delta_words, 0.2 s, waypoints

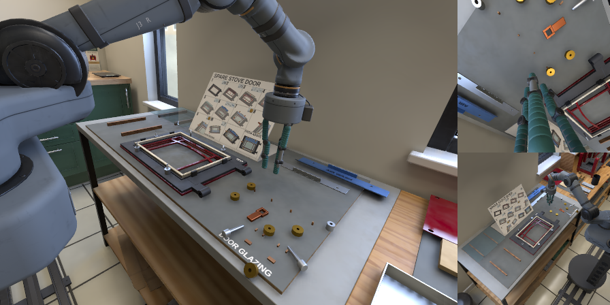R 148 296 563, 0 100 0, -70 0 -71, 30. Base. Camera 385, 3 43 90, 100 -7 0

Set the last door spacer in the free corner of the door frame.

R right 34 near 44 tipaway 0 B500500500
